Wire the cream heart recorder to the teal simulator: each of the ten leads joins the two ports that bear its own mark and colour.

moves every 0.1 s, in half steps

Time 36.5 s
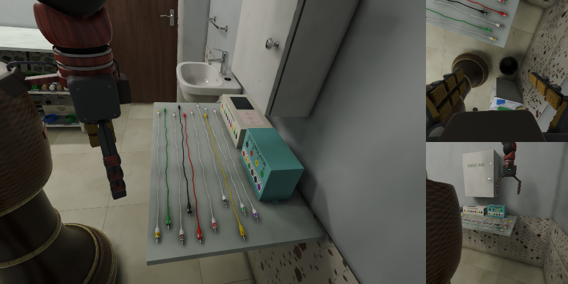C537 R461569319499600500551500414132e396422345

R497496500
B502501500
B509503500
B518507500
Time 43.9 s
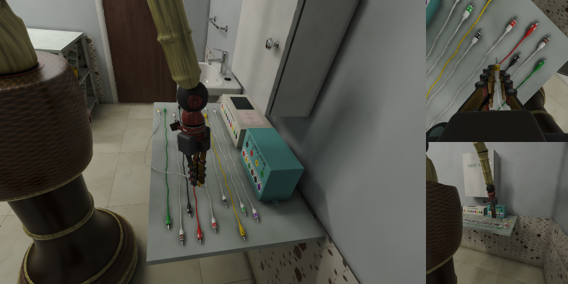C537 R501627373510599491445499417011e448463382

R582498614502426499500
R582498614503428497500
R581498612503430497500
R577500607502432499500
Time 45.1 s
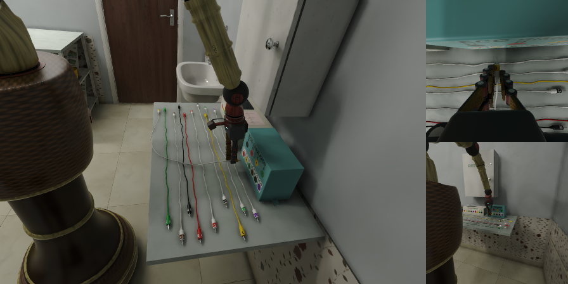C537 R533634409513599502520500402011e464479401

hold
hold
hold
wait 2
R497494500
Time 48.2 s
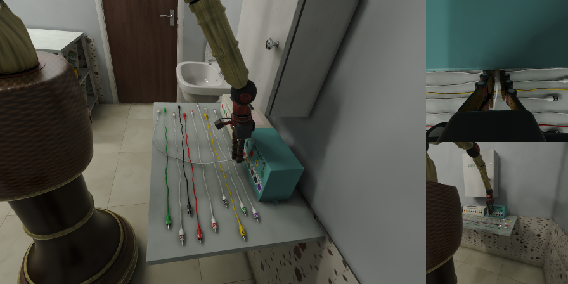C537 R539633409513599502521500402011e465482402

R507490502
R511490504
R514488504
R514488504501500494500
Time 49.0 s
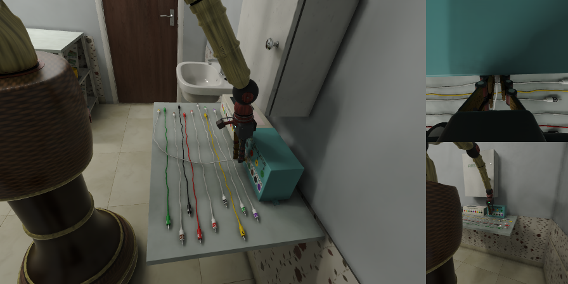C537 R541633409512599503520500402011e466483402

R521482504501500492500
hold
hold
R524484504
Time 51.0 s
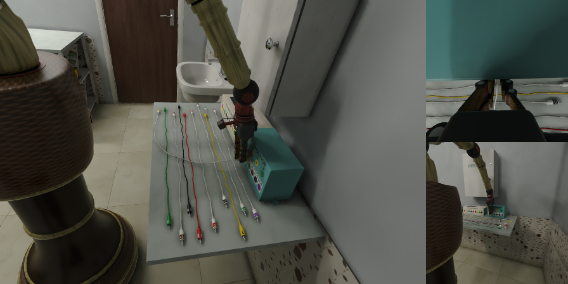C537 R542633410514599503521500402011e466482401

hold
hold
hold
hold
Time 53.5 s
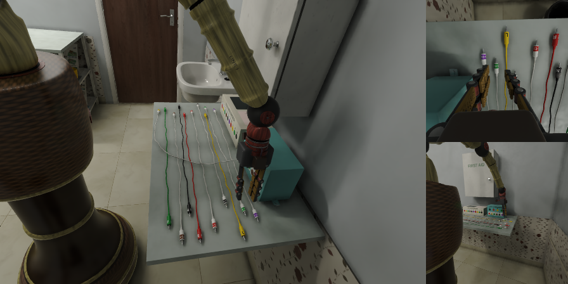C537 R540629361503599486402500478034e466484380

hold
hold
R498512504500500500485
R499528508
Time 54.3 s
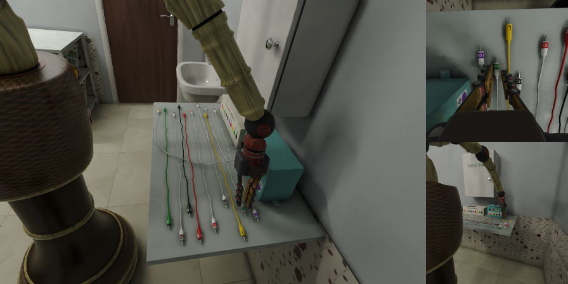C537 R540639362502599486402499478019e468493380

R498520501
R496516501
hold
hold
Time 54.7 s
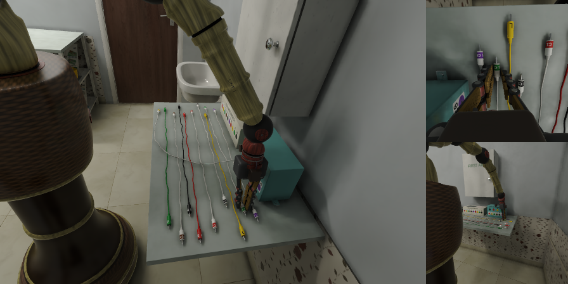C537 R540643363503599486402500478019e468496380

R497498500500500500481
hold
hold
hold
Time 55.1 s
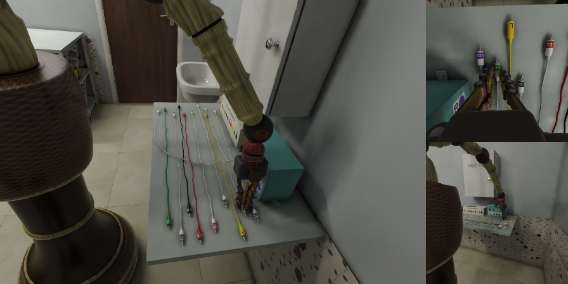C537 R541643363503599487402500478011e468496380

hold
hold
hold
hold
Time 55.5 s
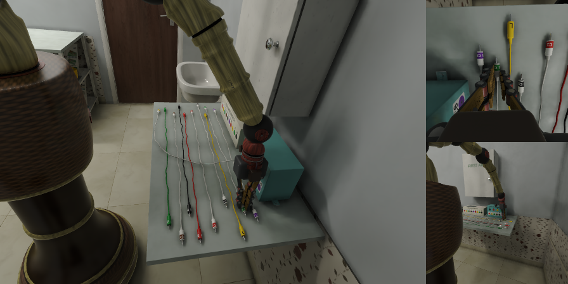C537 R541643362503599487402500478011e468496380

hold
hold
R487474506500498500500
R476448512500492500500
R471424531499468498500
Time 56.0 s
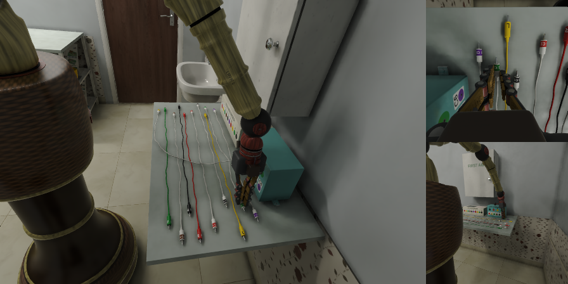C537 R538637364504599487403500474011e467491381

R468424549498442501500
R472440567498420501500
R480460573500410503500
R487476575501404502500
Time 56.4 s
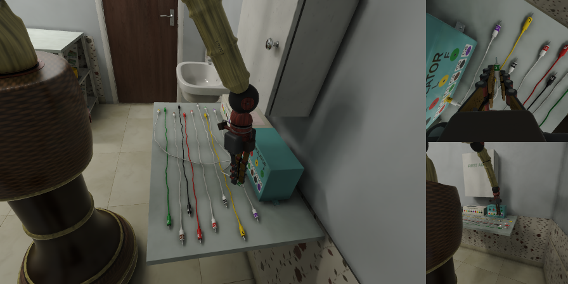C537 R533627377510599490432499427011e462476387

R491482574501404502500
R491490574500404500500
R494496575500408500500
R497504567502420499500
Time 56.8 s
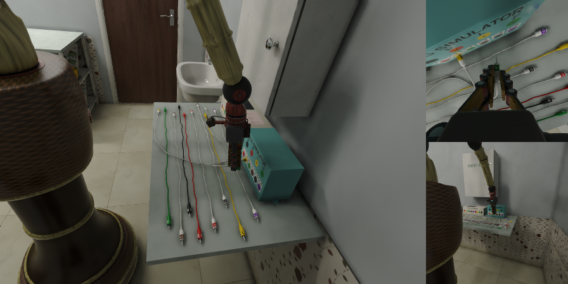C537 R532626390514599497483499402011e461472392

R504506556503434500500
R510518538501454502500
R519524526500472500500
R521528516502486499500
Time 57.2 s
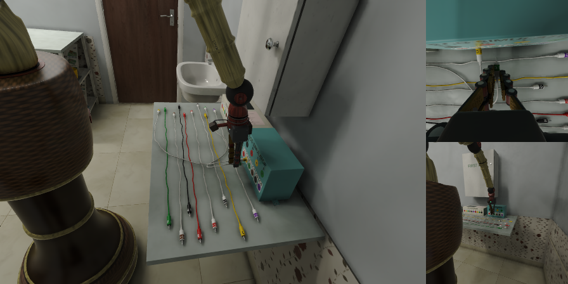C537 R535630399513599502519500402011e463476395

R518524509
R508512504
R503500500
hold
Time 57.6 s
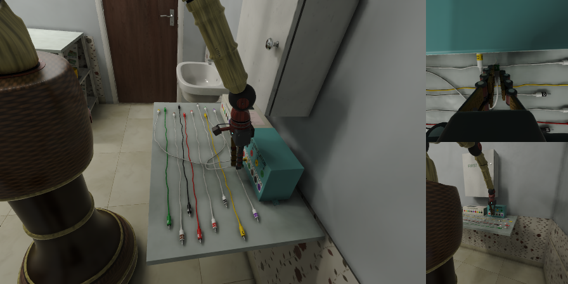C537 R537633400513599503520500402011e465480396

hold
hold
hold
R500498500
R504498502500498500500
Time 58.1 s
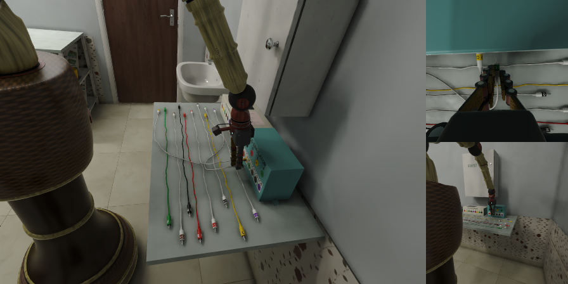C537 R538633400513599503520500402011e465480396

R507496502
R508494504
R507494502
R507496502
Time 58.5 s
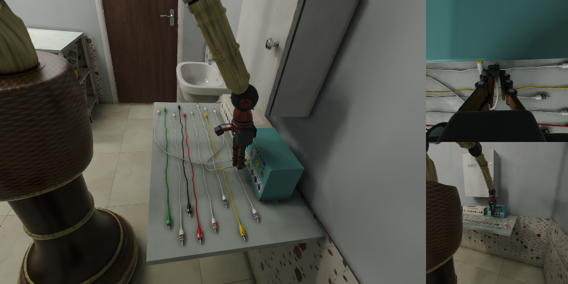C537 R539633400513599503521500402011e465481396

R507496502499500498500
R507494502
R510494502
R513494503
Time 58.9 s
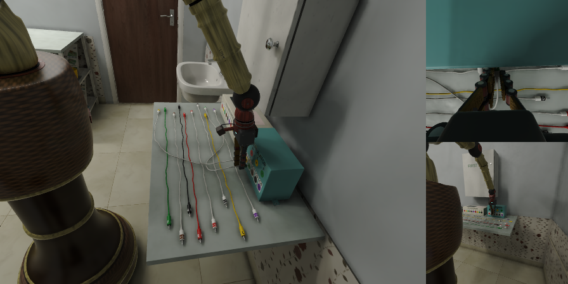C537 R541633400513599502521500402011e466482396

R513492503500500497500
R513490503
R513490503501500494500
R515488503
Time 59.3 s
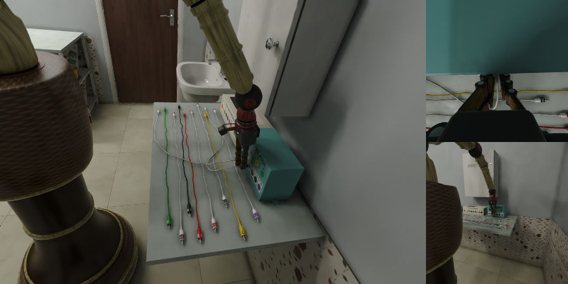C537 R542633401513599502521500402011e466483396

R518486503
R523484502499500493500
R523482502501500492500
hold
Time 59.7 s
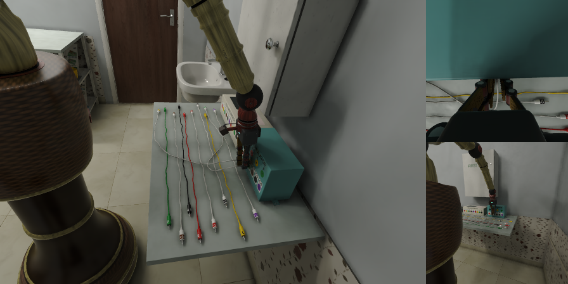C537 R543633401513599502521499402011e467484397

hold
R503492500500500497500
R493498501500500500500
R490498500
hold
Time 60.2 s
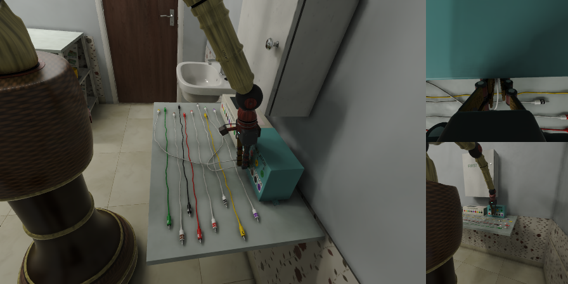C537 R543633401514599503521500402011e466483396

R490498500500500503500
hold
hold
hold
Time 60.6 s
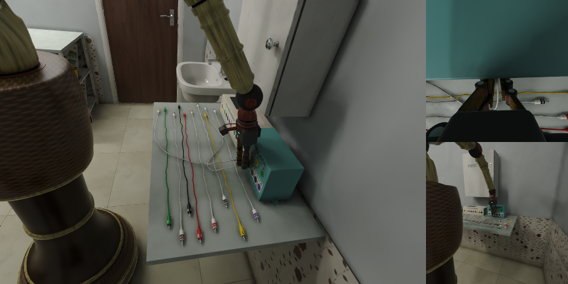C537 R543633401514599502520500402011e466483397

R496494501500500500500
hold
hold
hold
R496496501500500500510
R496496501500500500508
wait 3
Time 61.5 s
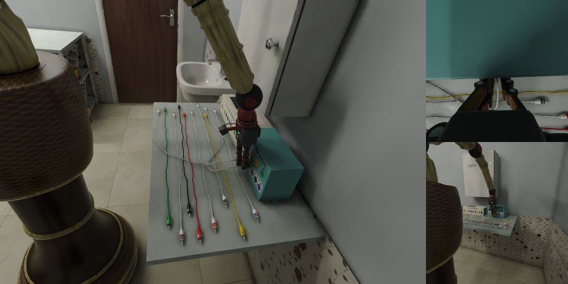C537 R543633401514599502520499402013e466483397

hold
R499496498
hold
hold
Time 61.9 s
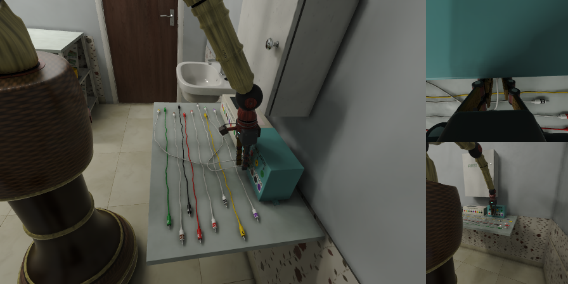C537 R543633401513599502520500402019e466483397

hold
R484470503500498500500
R466450509500494500515
R443444544499480498500
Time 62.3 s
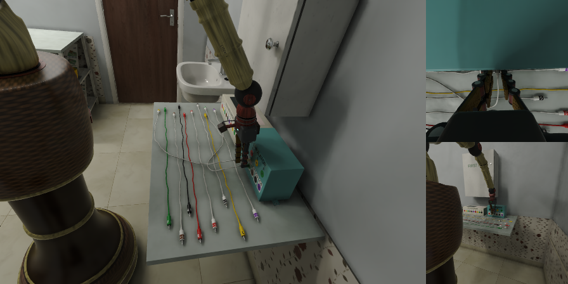C537 R542630401513599502521500402019e464478397

R419466581497466500500
R421482616497456497500
R434492628497450497500
R452498637499446498500
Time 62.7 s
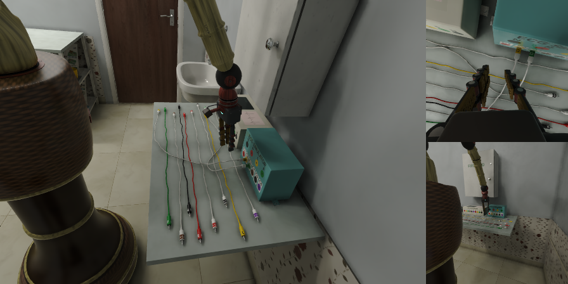C537 R526624421515599505548497412034e458469408

R463500641499444498500
R468500642497444497500
R467500643499444496500
R467498643499446496500
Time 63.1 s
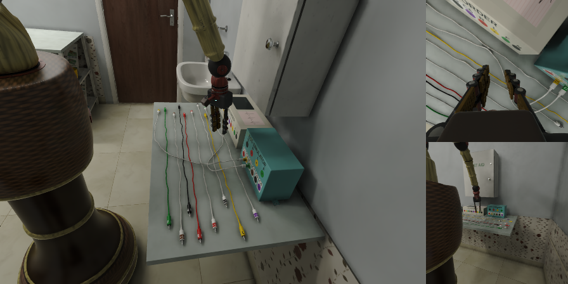C537 R520625449514599508577494437034e454470424

R468498642500446497500
R471498642500444497500
R470500641500444497500
R468500642499444496500
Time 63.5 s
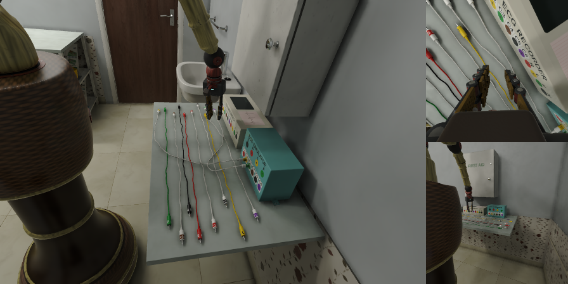C537 R514626478512599512595492470034e449473439

R471500642501444494500
R478502641502448496500
R490506637500454497500
R506510621500464497500
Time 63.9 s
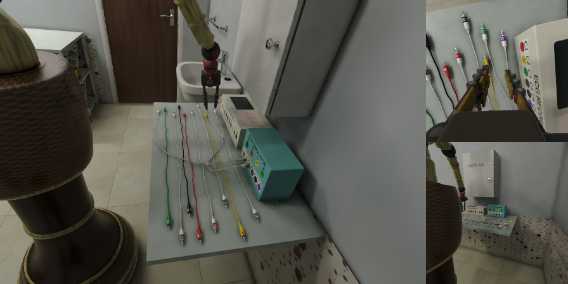C537 R510627506510598514599489506034e445481453

R515514601502474499500
R520510572502484499500
R515504547503492497500
R509498521
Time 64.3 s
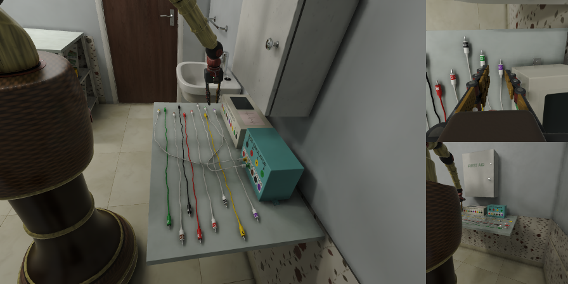C537 R514630523509598515597488519034e445493461

hold
R500494497503500500500
hold
R500498497
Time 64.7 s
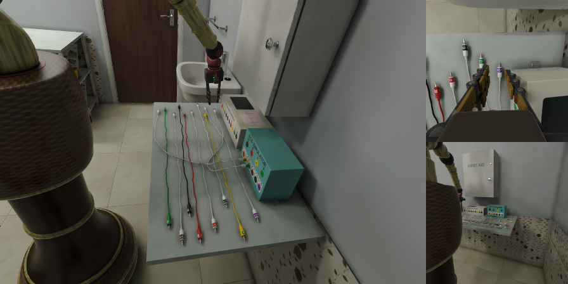C537 R514630524509598516597488519034e445494461

hold
hold
hold
R499494493
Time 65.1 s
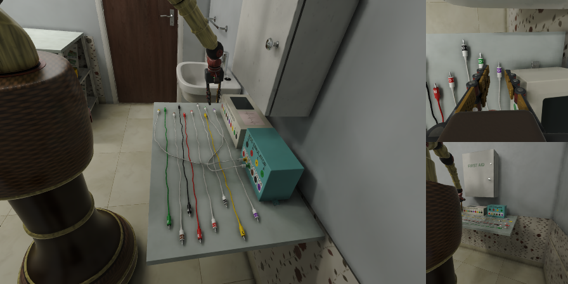C537 R514630524509598516597488519034e446494461

hold
hold
hold
R504512492500500500485
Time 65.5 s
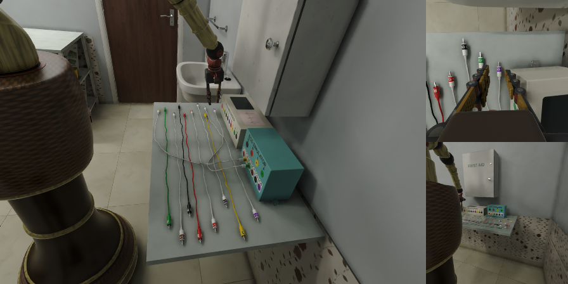C537 R514630524509598516597488519034e446493460

R509526485
R511540478
R513540481
R510538487
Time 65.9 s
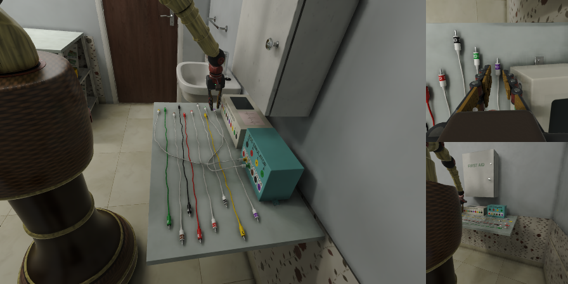C537 R517638520508598516597489519021e448500459

R504532492
R502522496
R500514497
R499506496
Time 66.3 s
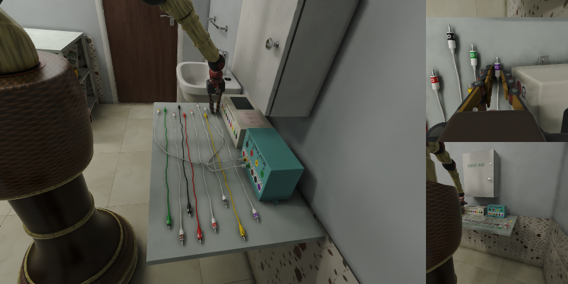C537 R517643520509598516597488519019e449505459

R497504497500500500481
hold
hold
hold
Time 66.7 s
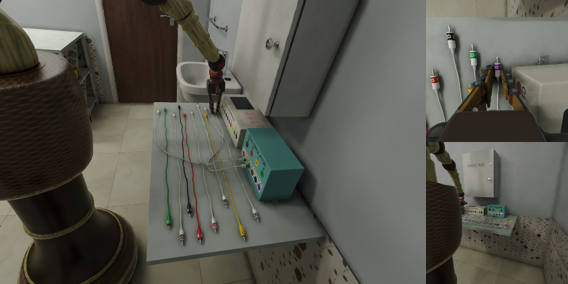C537 R517643520508598516597489519018e449506459

hold
hold
hold
hold
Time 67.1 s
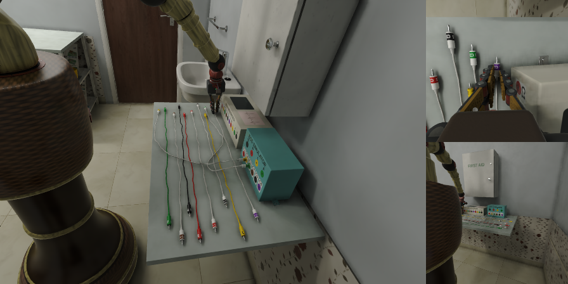C537 R518643520509598516597488519010e449506459

hold
hold
R496504495500500500500
hold
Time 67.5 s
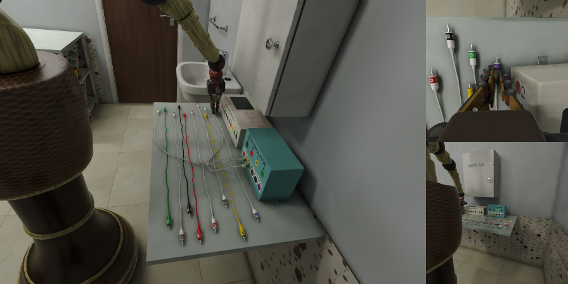C537 R518643520509598516597488519009e449506459

hold
R486482489
R472458479500506500500
R461434455500526503500
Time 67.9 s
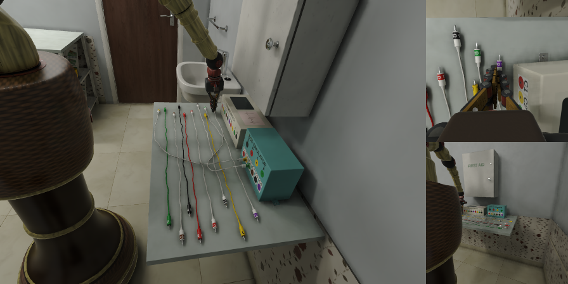C537 R515638518510598516598487517000e448500459

R461424436501546504500
R473444447501538504500
hold
R499498496
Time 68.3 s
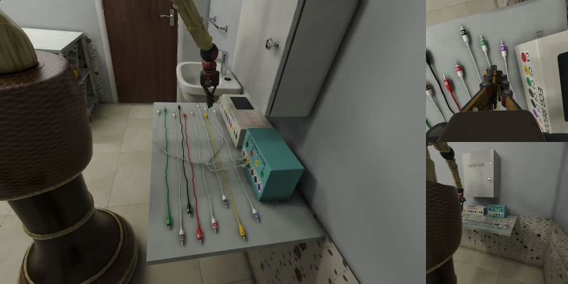C537 R510630510512598515599489496000e445485455

hold
hold
hold
R504492512500494500534
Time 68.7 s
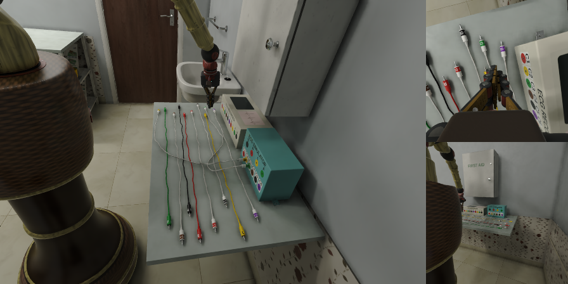C537 R510630510511598515599489497000e445485455

R511492530500488503500
R518492545500482503500
R519490546500480503500
R516490536498484501500
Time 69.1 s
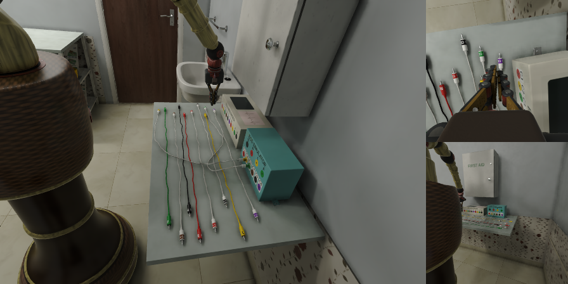C537 R514629519507599515599492509004e446491458

R510490525500490500500
R503492510500494500500
hold
hold
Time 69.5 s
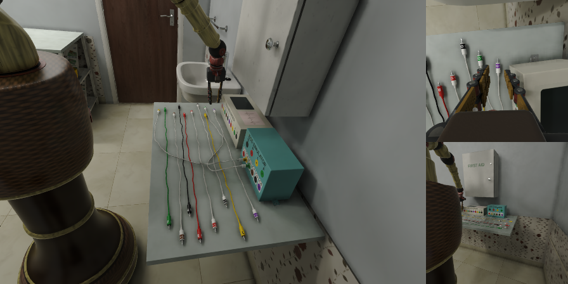C537 R515628522506599514599492512034e447493460

hold
hold
hold
R502508496502500499485
R502522493
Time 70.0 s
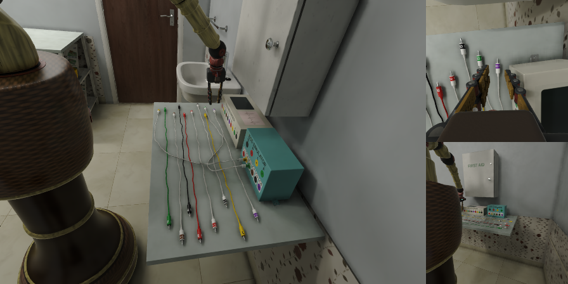C537 R516630522507599515599491512034e447494459

R502536490
R505540491500498497500
R506538492
R502534493
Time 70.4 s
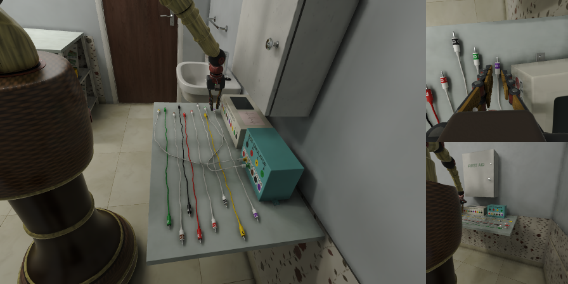C537 R516637520507599515599491513019e448501460

R503524497
R500518497
R500512497502500499500
R500508497
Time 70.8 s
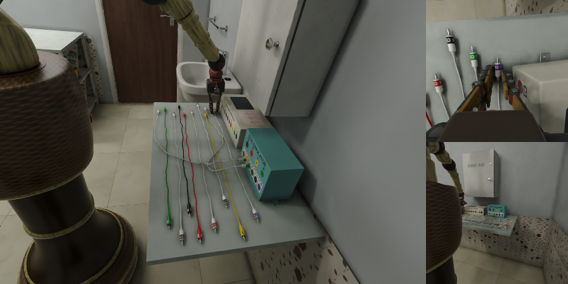C537 R517643520508599515599490513019e448505460

hold
R500502497
hold
R500502497500500500481
